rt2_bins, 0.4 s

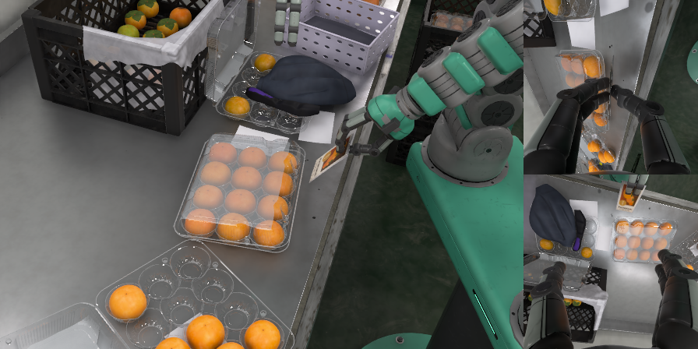R 455 -279 335, 0 0 -100, 23 97 0, 126, tips 0 -75 146, 12 74 147, -12 74 147. L 338 -177 103, 56 -22 -79, -71 36 -61, 0, tips 0 7 145, 12 -8 147, -12 -7 147. Camera 680 653 866, -15 -70 -70, -99 16 5

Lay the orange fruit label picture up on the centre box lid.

0 128 128 128 128 128 128 0 128 128 128 128 128 128 128 128 128 137 129 174 127 123 135 255 128 128 128 128 128 128 128 128 128
